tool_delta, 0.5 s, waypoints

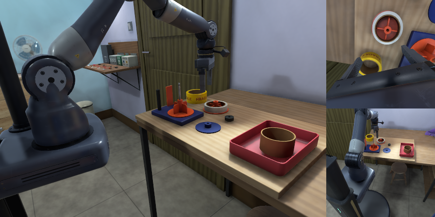R 170 220 855, 0 100 0, -42 0 -91, 110. Base. Camera 1134, -3 34 94, 100 8 0

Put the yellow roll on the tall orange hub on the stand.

R437436514500500500500 B500500500
